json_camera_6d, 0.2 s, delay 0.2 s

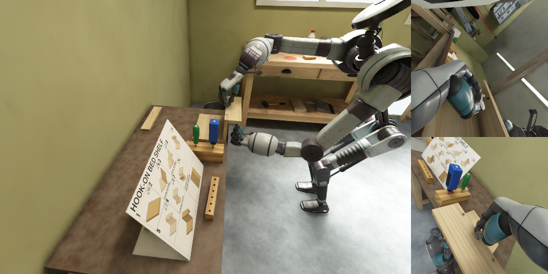R 122 -184 1106, -1 78 62, -92 23 -31, 0, tips 20 50 152, 30 64 155, 6 63 154. L 177 -82 1112, -18 -76 -63, 14 -65 74, 0, tips 24 -46 134, 27 -67 136, 9 -56 78. Base. Camera 727, 1 -78 -62
{"right": {"position": [0.122, -0.184, 1.106], "rotation": [0.381, 0.578, -0.722, -0.924, 0.229, -0.305], "gripper": 0.000, "thumb": [0.020, 0.050, 0.152], "index": [0.030, 0.064, 0.155], "middle": [0.006, 0.063, 0.154]}, "left": {"position": [0.177, -0.082, 1.112], "rotation": [0.974, -0.048, -0.220, 0.136, -0.654, 0.745], "gripper": 0.000, "thumb": [0.024, -0.046, 0.134], "index": [0.027, -0.067, 0.136], "middle": [0.009, -0.056, 0.078]}, "base": [0.000, 0.000, 0.000]}

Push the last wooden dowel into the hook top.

{"right": {"position": [0.122, -0.175, 1.115], "rotation": [0.381, 0.578, -0.722, -0.924, 0.229, -0.305], "gripper": 0.000, "thumb": [0.022, 0.061, 0.148], "index": [0.030, 0.057, 0.152], "middle": [0.006, 0.060, 0.153]}, "left": {"position": [0.177, -0.082, 1.113], "rotation": [0.974, -0.049, -0.221, 0.136, -0.654, 0.745], "gripper": 0.000, "thumb": [0.026, -0.058, 0.128], "index": [0.030, -0.054, 0.127], "middle": [0.009, -0.056, 0.078]}, "base": [0.000, 0.000, 0.000]}
